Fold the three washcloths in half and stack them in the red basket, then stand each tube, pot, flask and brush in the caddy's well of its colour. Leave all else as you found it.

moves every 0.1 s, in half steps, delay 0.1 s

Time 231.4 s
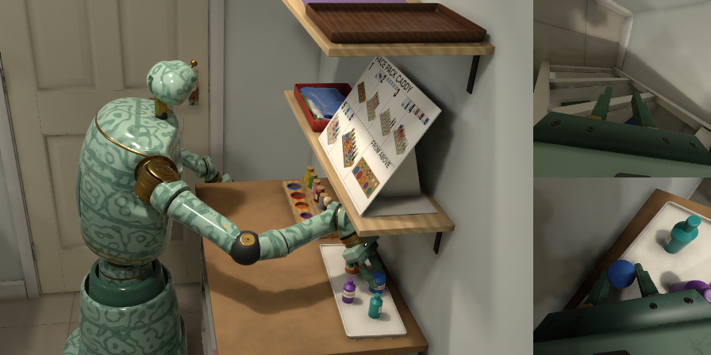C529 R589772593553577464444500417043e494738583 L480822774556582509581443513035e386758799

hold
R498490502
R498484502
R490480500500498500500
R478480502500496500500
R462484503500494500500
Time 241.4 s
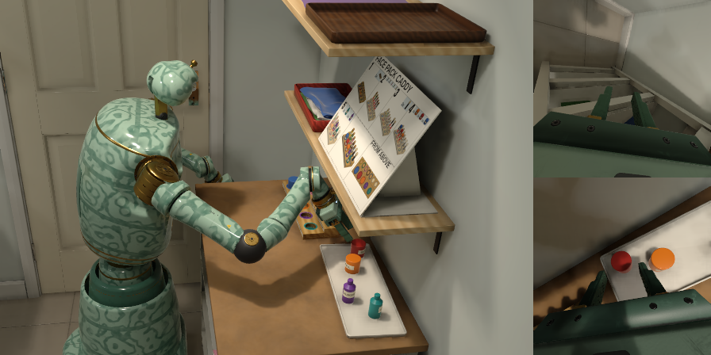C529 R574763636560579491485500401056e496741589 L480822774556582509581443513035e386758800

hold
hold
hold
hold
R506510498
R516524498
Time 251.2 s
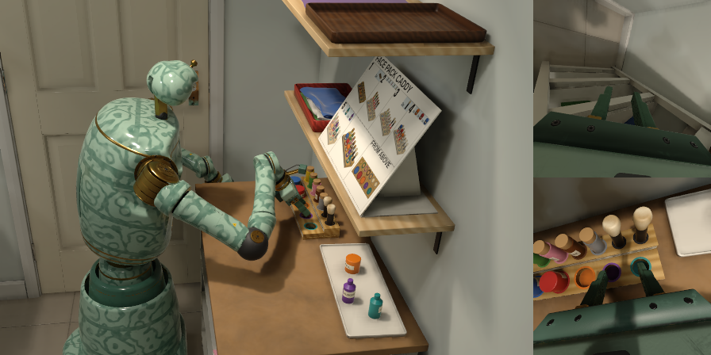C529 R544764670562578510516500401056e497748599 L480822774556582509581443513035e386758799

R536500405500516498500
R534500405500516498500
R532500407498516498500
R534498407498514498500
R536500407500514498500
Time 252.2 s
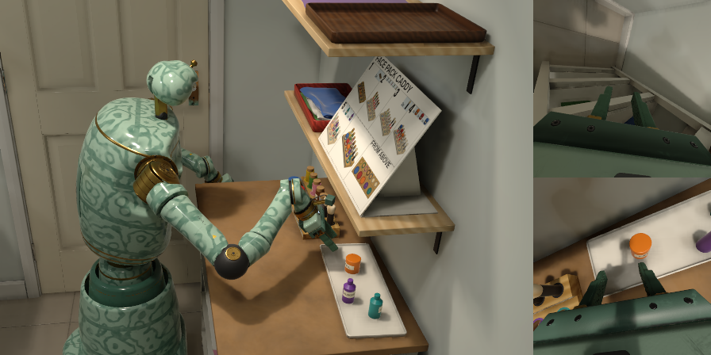C529 R563764625564577497495501400056e484742572 L480822774556582509581443513035e386758800

R529498457498502498500
R523498466
R517498476
R508498488
R502498496
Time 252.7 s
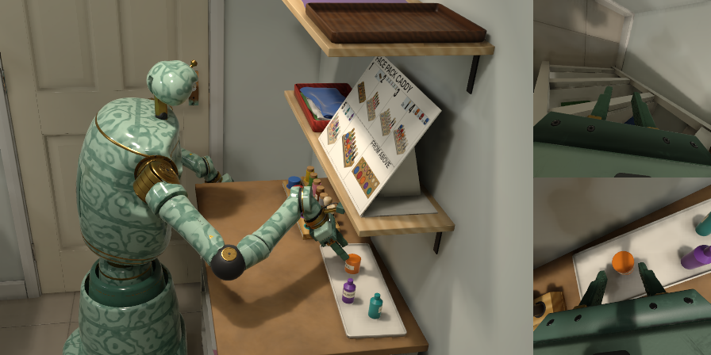C529 R568764617564577496494500400056e483740570 L480822774556582509581443513035e386758799

hold
hold
R510512498
R520524496
R526530499
R524530499
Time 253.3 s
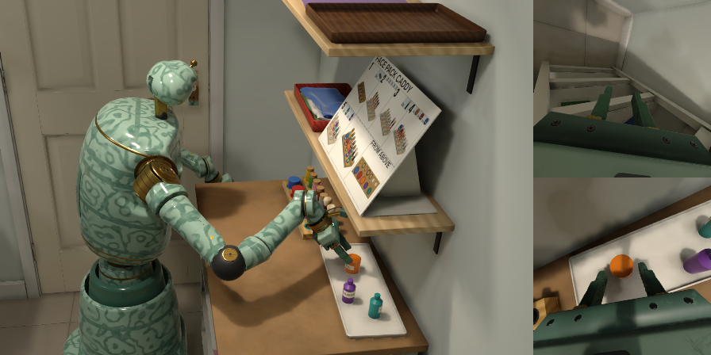C529 R572768616564577496494500400056e484742572 L480822774556582509581443513035e386758799

R520526498
R514520498
R508510498
hold
hold
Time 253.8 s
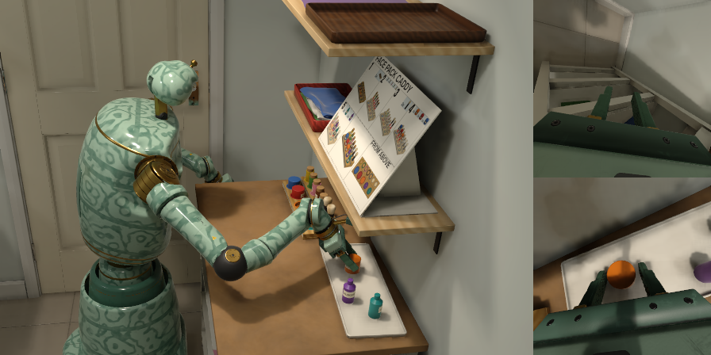C529 R575773616564577496494500400056e485744574 L480822774556582509581443513035e386758799

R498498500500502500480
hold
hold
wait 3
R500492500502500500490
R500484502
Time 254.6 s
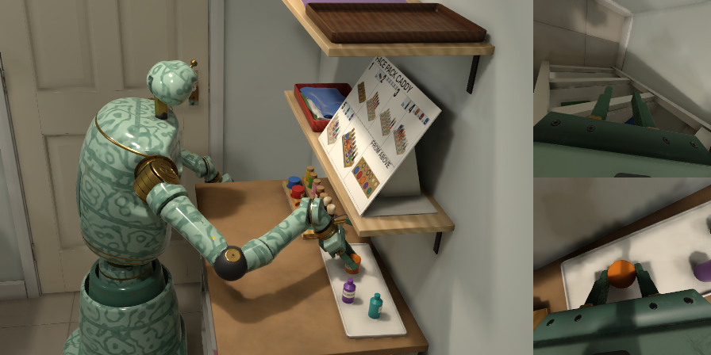C529 R575772616564577496493500400043e485744574 L480822774556582509581443513035e386758799

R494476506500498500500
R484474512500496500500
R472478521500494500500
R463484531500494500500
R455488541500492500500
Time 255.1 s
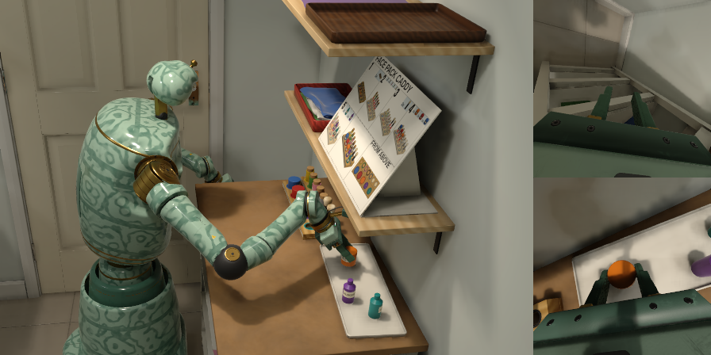C529 R570767620564577498497500400043e485742573 L480822774556582509581443513035e386758799

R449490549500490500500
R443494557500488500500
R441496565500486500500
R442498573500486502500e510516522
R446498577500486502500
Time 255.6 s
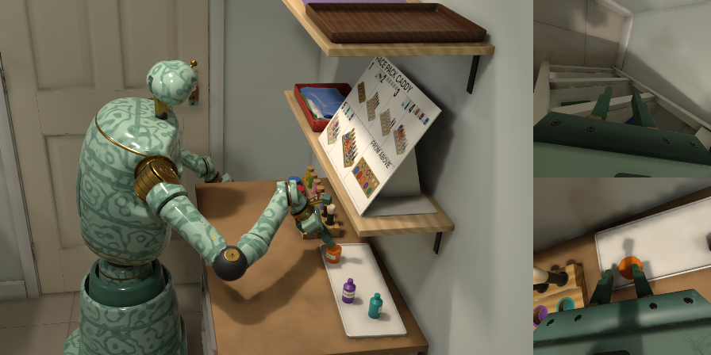C529 R556765636564576505507500400034e485744574 L480822774556582509581443513035e386758799

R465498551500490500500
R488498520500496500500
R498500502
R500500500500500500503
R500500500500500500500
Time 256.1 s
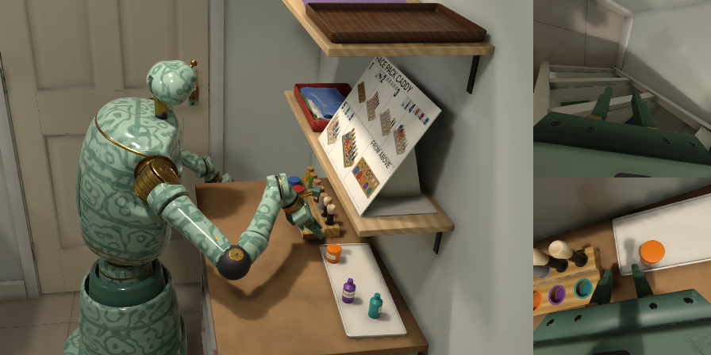C529 R552765643564577508512500401037e486745577 L480822774556582509581443514035e386758799

hold
R500498500500500500509
R500496494
R500494484500502500509
R503492470500504500500
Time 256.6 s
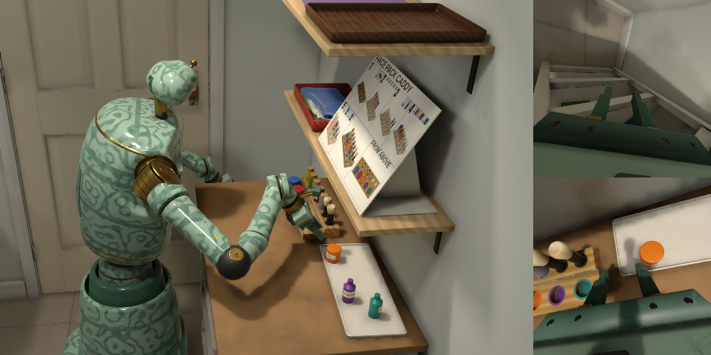C529 R552765641564577507511500401055e486745576 L480822774556582509581443514035e386758799

R505492460500506500500
R507494456500506500500
R511498456500506500500
R515500460
R515500468500504500503
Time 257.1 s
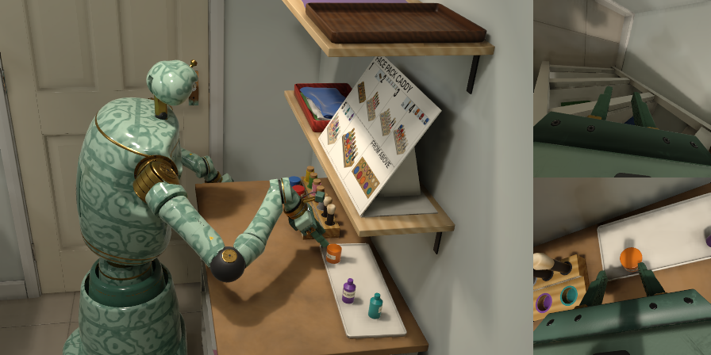C529 R555764631564577504507500400055e482742570 L480822774556582509581443513035e386758799

R508500482
R502500492
hold
hold
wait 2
R510512500
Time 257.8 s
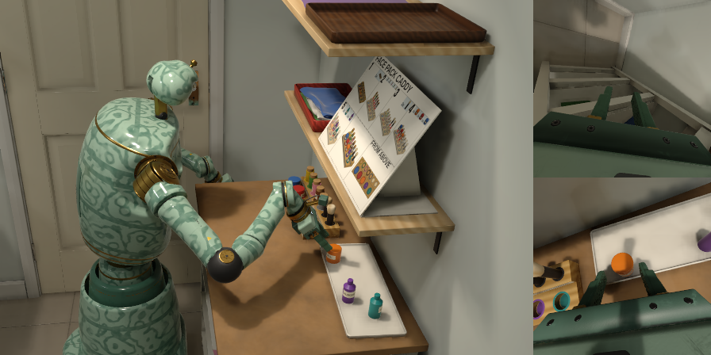C529 R556764628564577504505500400058e481742569 L480822774556582509581443513035e386758799

R520524500
R524530501
R524530501
R522526502
R516518500
